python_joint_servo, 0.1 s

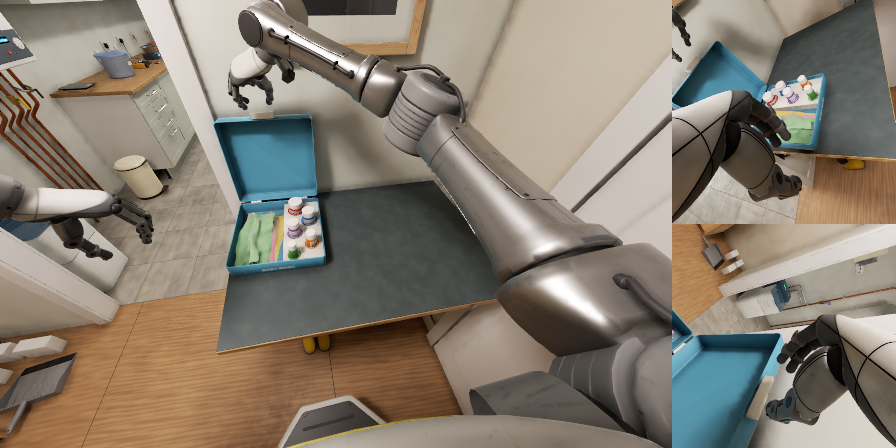R joints 95 23 -57 57 83 -58 -46, 855 68 415, 58 -3 -82, 5 100 0, 48, tips 13 18 135, 25 85 136, 7 79 134, -11 43 71. L joints 67 104 -63 133 113 -46 -15, 490 337 284, 0 0 -100, -55 83 0, 48, tips 13 -19 134, 25 -83 135, 7 -83 135, -11 -83 131. Torso joints 782. Base. Head -12 46. Camera 135 -13 632, 68 -14 -72, -20 -98 0
right.servo_j([1.656, 0.402, -0.987, 0.991, 1.447, -1.013, -0.797])
right.gripper.move(0.048)
right.move_thumb(0.013, 0.018, 0.135)
right.move_index(0.025, 0.085, 0.136)
right.move_middle(0.007, 0.079, 0.134)
right.move_ring(-0.011, 0.043, 0.071)
left.servo_j([1.178, 1.813, -1.096, 2.319, 1.975, -0.800, -0.262])
left.gripper.move(0.048)
left.move_thumb(0.013, -0.019, 0.134)
left.move_index(0.025, -0.083, 0.135)
left.move_middle(0.007, -0.083, 0.135)
left.move_ring(-0.011, -0.083, 0.131)
torso.move(0.782)
base.move(0.000, 0.000, 0.000)
head.move(-0.202, 0.799)

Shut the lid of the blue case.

right.gripper.move(0.065)
right.move_thumb(0.009, -0.006, 0.134)
right.move_index(0.019, 0.109, 0.135)
right.move_middle(0.006, 0.047, 0.092)
right.move_ring(-0.011, 0.044, 0.071)
left.move_middle(0.006, -0.083, 0.135)
